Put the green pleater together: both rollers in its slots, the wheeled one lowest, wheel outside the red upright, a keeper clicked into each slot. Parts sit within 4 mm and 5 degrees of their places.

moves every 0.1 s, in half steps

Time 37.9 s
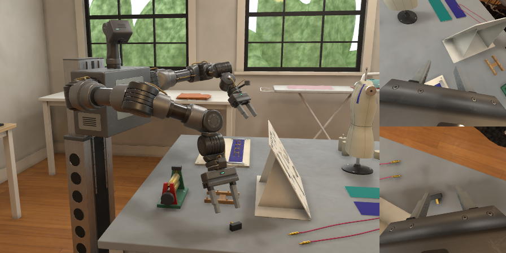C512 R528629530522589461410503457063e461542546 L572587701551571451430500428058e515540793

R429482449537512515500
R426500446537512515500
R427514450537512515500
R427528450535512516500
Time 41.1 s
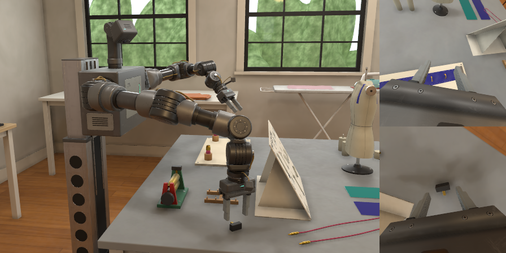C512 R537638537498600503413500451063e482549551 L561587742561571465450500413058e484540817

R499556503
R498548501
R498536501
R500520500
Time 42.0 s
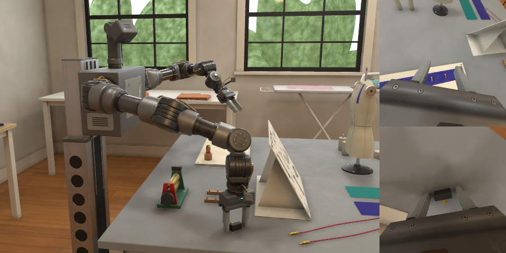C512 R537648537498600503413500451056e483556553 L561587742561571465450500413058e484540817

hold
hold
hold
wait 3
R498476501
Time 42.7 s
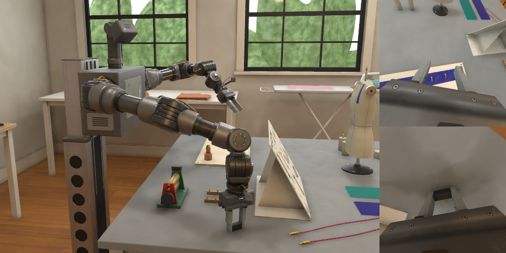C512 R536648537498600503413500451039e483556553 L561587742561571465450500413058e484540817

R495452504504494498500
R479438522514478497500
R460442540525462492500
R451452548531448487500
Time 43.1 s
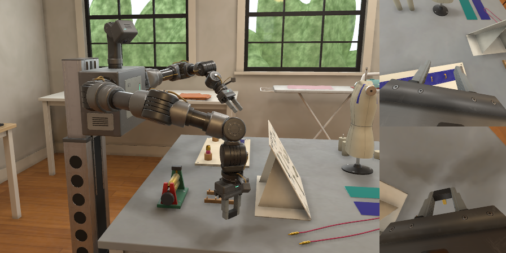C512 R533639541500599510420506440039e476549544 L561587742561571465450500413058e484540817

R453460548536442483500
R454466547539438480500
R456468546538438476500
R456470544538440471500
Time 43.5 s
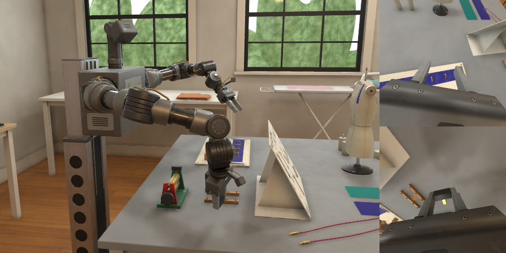C512 R523631551504593537456535417039e463545533 L561587742561571465450500413058e484540817

R456468544536442468500
R455468542537446463500
R455468542535446460500
R454470541534450456500
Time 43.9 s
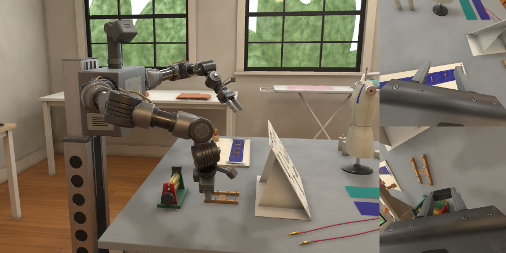C512 R514625559508580559499560420039e450546525 L561587742561571465450500413058e484540817

R454470541533452454500
R451470540533454450500
R451470538533456448500
R452470537532460446500
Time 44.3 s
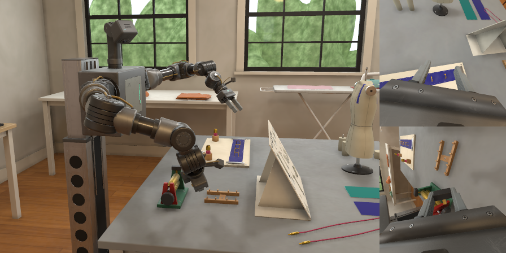C512 R505619566511562578543568440039e438549520 L561587742561571465450500413058e484540817

R452472535531464444500
R450472536531468440500e436516485
R449472534531472438500e438514487
R447474535531476438500
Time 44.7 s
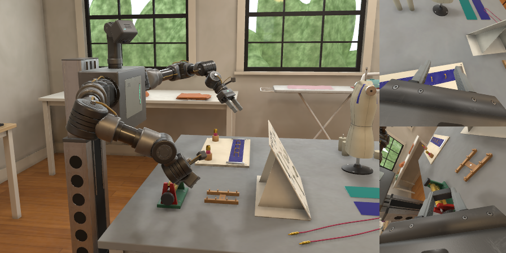C512 R496614573513540591578552465039e426552517 L561587742561571465450500413058e484540817

R446476533530478436500
R446480531529482434500
R446486531529486434500
R445504529527492439500
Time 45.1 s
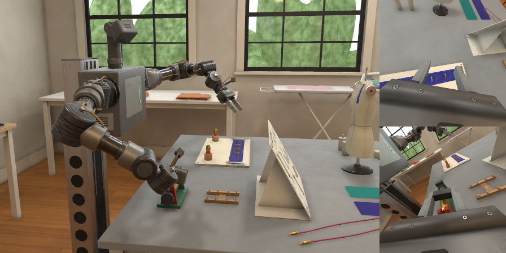C512 R485611579515515598597518483039e416556516 L561587742561571465450500413058e484540817

R449522523523496450500
R466534516514498466500
R484534509507498484500
R497524503
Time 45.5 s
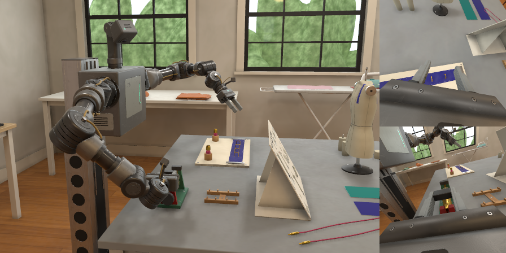C512 R479617582515504599599500485039e415561517 L561587741561571465450500413058e484540817

R500512500500500500500
hold
hold
hold
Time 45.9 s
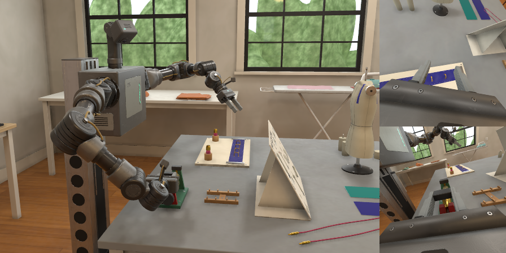C512 R479617582515504599599500485039e415562517 L561587742561571465450500413058e484540817

R502506499
R502516499
R502524499
R500526500
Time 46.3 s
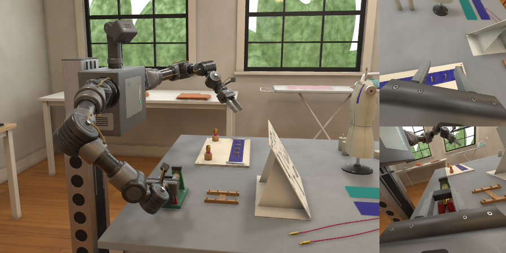C512 R479621582515504599599500485039e417564517 L561587742561571465450500413058e484540817

R500526500
R500528500
R500530500
R499532498498502501500
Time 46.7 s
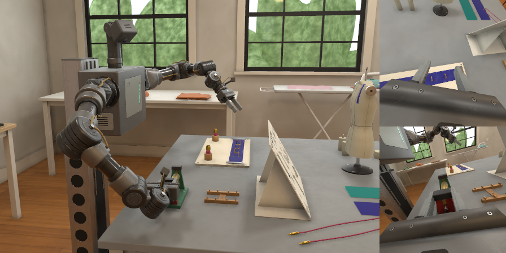C512 R479624582514502599599499486039e419567518 L561587742561571464450500413058e484540817

R499534498
hold
hold
hold
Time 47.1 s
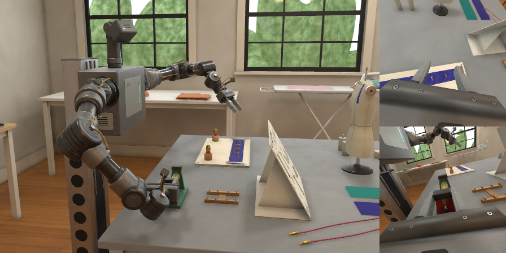C512 R479624582515501599599499485039e419568518 L560587742561571464450500413058e484540817

hold
R499516498
R499500498
R499498498
R499496498
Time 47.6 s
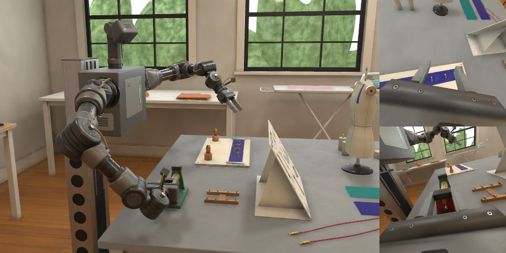C512 R479624582515502599599499485039e418566518 L561587741561571465450500413058e484540817

hold
hold
hold
R500500500500500500500
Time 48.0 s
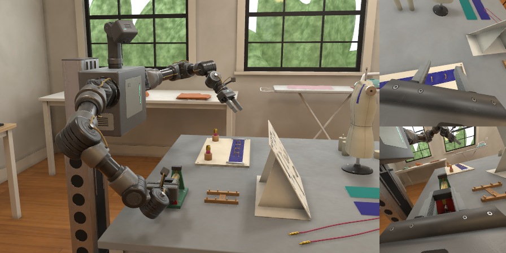C512 R479624582515503599599500485039e418566518 L561587741561571465450500413058e484540817

hold
hold
hold
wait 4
R500500500500500500519
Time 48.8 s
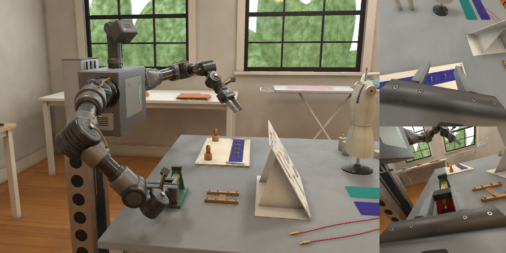C512 R479624582515503599599500485039e418566518 L561587742561571465450500413058e484540817

hold
hold
hold
R498496496
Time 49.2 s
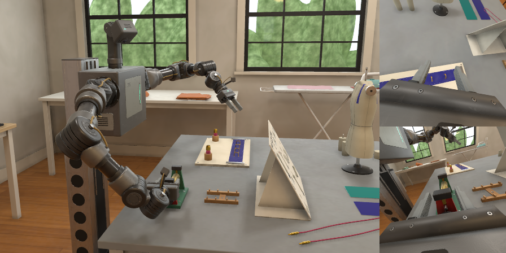C512 R479624582515503599599500485058e418566518 L561587742561571465450500413058e484540817

R497478482498500501500
R494458466494502502500
R494440453486502503500
R492436449477500503500
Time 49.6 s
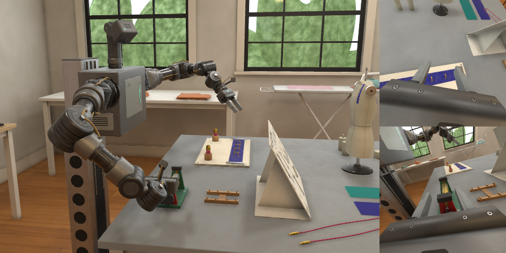C512 R479615575516509598599500484058e413560516 L561587741561571465450500413058e484540817

R494444455469500504500
R494456464464498506500
R494464470462498507500
R494468470462498507500
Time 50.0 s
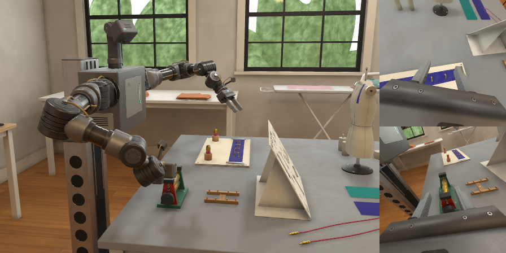C512 R477607568515532594599500484058e406551516 L561587742561571465450500413058e484540817

R495474476467500505500
R497480482476500504500
R498488490486498503500
hold
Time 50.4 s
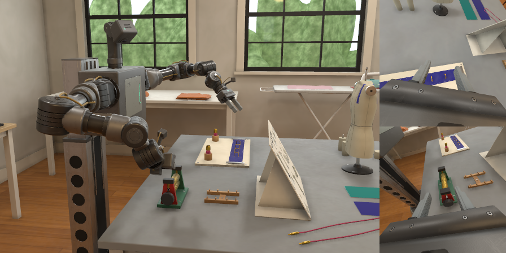C512 R477603565514546588599500485058e403549516 L561587742561571465450500413058e484540817

hold
hold
hold
hold
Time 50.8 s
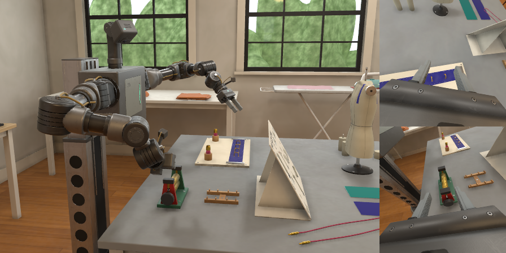C512 R477603565513546588599500485058e404549516 L561587742561571465450500413058e484540817

hold
hold
hold
hold
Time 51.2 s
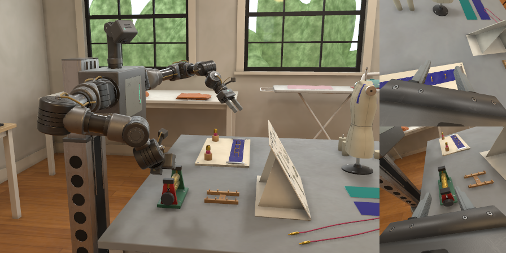C512 R477603565513546588599500485058e404549516 L561587742561571465450500413058e484540817

done
